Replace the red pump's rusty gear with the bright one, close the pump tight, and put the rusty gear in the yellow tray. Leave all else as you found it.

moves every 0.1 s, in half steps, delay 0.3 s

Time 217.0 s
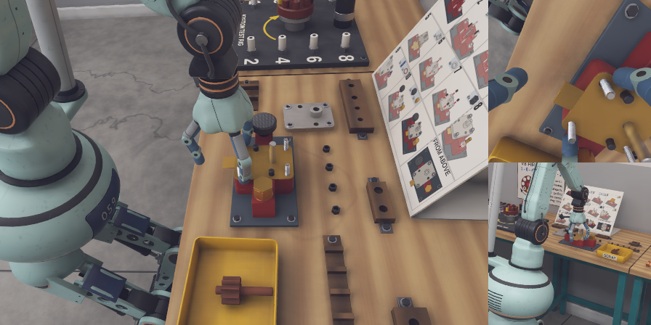C545 R487615372499600500600501496090t500448647i546527647m454527647e423494384

hold
hold
R500476500500492500500t500503500i497499500m503499500
R503450503500482500500t500512500i489494500m510494500
R519444520500472500500m510494500
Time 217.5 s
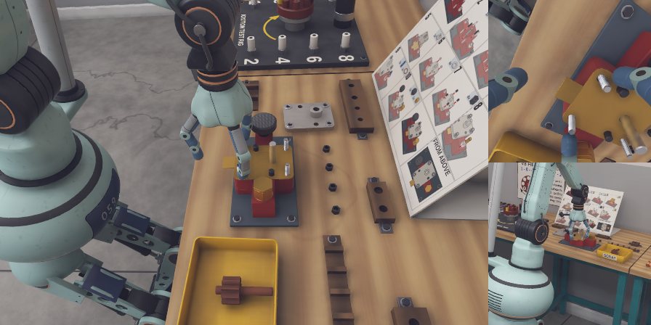C545 R487613372499600500600501496090t500448647i546526647m454526647e422493384

R541452541500464500500t500512500i490494500m510494500
R560472562500462500500t500512500i490494500m511494500
R571492571500462500500t500512500i489494500m511494500
R576500578502464499500t500511500i489494500m511494500
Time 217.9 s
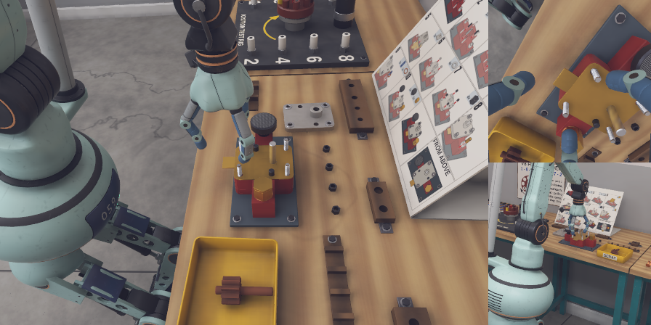C545 R490603375500600500599500513070t500458647i537522647m462521647e418492385

R576500578502464499500t500506500i495497500m505497500
R576500578502464499500t500504500i495497500m505497500
R575504576502462499500t500504499i496497499m504498499
R571514574502460499500t500501500i499499500m501500500
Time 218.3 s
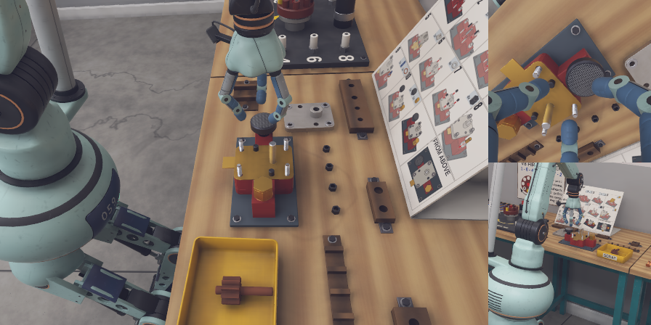C545 R505601391500600499592501540042t500472647i526515647m474515647e431496387

R565528568502458499500i499500500m501500500
R553552552502458499500
R534570532500460497500t500499500
R514566514500470497500
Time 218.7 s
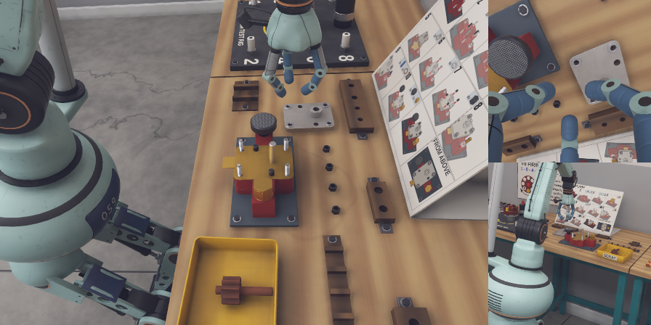C545 R521603408500600499576501565035t500476647i522513646m478513646e446504392

R505548503502482499500
R500526500
R499508498500498500500
hold
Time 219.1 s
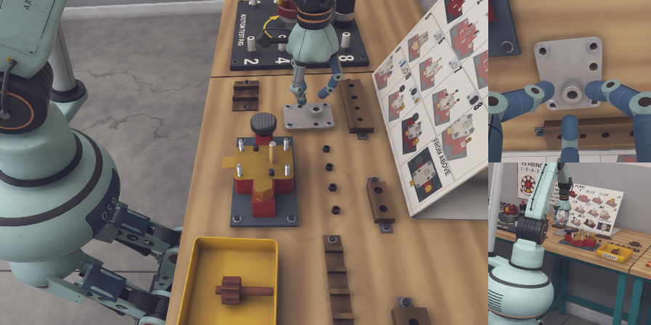C545 R527616414500600500556500583035t500475647i522513647m478513647e454510395

hold
R517510499500496500500
R530522499500492500500
R523532500500494500500
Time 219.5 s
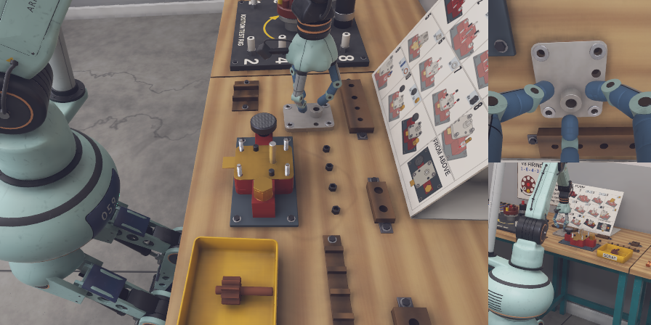C545 R527618414500600500554500584035t500474647i522513647m478513647e455510395

R507532499
R500518500
R500506500
hold
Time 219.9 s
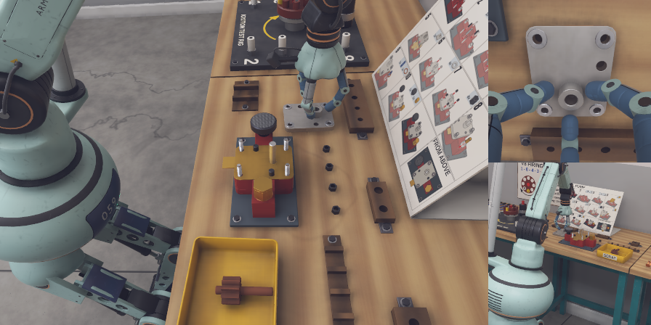C545 R532624414500600500551500586035t500474647i522513647m478513647e460515396

R500500500
Rt500505500i496497500m504497500
hold
Rt500505500i496497500m504497500
Rt500505500i495497500m505497500
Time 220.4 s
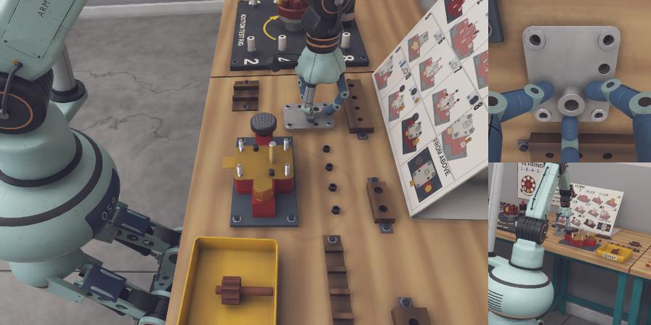C545 R531625414500600500551500586033t500475647i521513647m479513647e460515396

Rt500505500i498499500m505498500
Rt500505500i500500499m501500500
Rt500505497i492495496m507496496
Rt500514492i479488488m519489488
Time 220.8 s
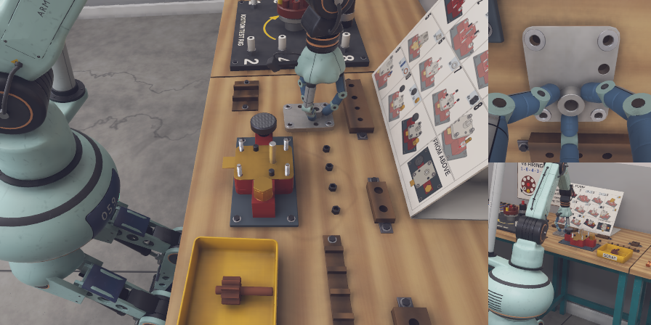C545 R531625414500600500551500586023t500483647i519511647m483510647e460515396

Rt500522487i470483480m529483480
Rt500524486i468482478m531483478
Ri469482478
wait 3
R500494500501498504500
R500488500500498510500
R502476499
